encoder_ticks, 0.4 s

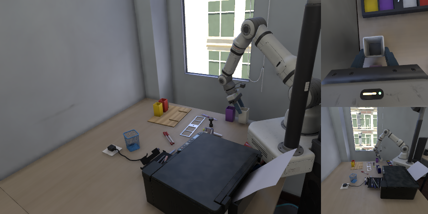R joints -17 48 105 -17 55 165, 482 70 91, -36 -35 -86, -70 71 0, 49. Torso joints 536. Base. Camera -758 722 785, 90 -11 -43, -16 -98 -9
1860,2591,3245,1856,2677,3927,49,536,0,0,2048

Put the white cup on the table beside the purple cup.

1860,2597,3243,1855,2674,3928,46,536,0,0,2048
